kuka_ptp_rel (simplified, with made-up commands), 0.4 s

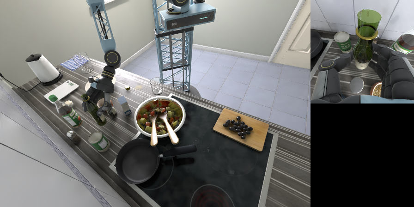R joints 81 65 44 106 13 -35 36, 669 -609 127, 65 -51 -56, -62 -79 0, 44, tips 0 -33 175, 30 29 178, 0 35 178, -30 31 178. Torso joints 689. Camera 1183 -305 635, -68 1 -73, 16 98 -13

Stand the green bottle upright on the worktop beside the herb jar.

PTP_REL {A1 -0.18, A2 2.21, A3 -0.44, A4 -0.90, A5 -1.64, A6 -0.78, A7 0.25}
GRIP(29.3)
